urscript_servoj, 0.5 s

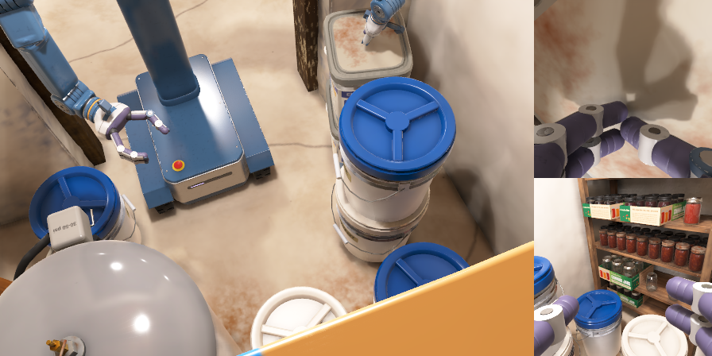R joints 121 0 121 140 -79 -91, 588 -78 967, 75 63 -20, 65 -76 0, 66, tips 0 -42 146, 12 40 146, -12 40 146. L joints 100 60 69 139 46 -72, 277 630 705, -40 1 -92, 63 -73 -28, 0, tips 0 7 143, 12 -5 146, -12 -6 146. Torso joints 736. Camera 1345 49 2024, -47 8 -88, 33 94 -9
servoj([2.1118, 0.0057, 2.1072, 2.4377, -1.3832, -1.5844]) # right
rq_move(122) # right
set_thumb([0.000, -0.042, 0.146]) # right
set_index([0.012, 0.040, 0.146]) # right
set_middle([-0.012, 0.040, 0.146]) # right
servoj([1.7452, 1.0490, 1.2047, 2.4268, 0.8016, -1.2495]) # left
rq_move(255) # left
set_thumb([0.000, 0.007, 0.143]) # left
set_index([0.012, -0.005, 0.146]) # left
set_middle([-0.012, -0.006, 0.146]) # left
set_torso([0.736])

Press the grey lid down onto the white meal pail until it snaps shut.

servoj([2.1116, 0.0048, 2.1077, 2.4385, -1.3841, -1.5847]) # right
rq_move(123) # right
set_index([0.012, 0.041, 0.147]) # right
set_middle([-0.012, 0.041, 0.147]) # right
servoj([1.7286, 0.9744, 1.1455, 2.3735, 0.7007, -1.0977]) # left
set_thumb([0.000, 0.011, 0.145]) # left
set_index([0.012, -0.007, 0.147]) # left
set_middle([-0.012, -0.004, 0.146]) # left
